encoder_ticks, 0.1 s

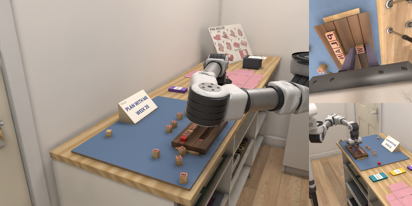R joints -57 94 82 140 82 91 8, 538 -74 48, 0 -1 -100, -100 3 0, 27. Torso joints 586. Base. Camera 286 883 498, 44 -82 -36, -89 -46 -2
1401,3115,2986,3646,2979,3088,2138,27,586,0,0,2048

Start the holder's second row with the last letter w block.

1401,3115,2985,3646,2979,3088,2138,33,586,0,0,2048
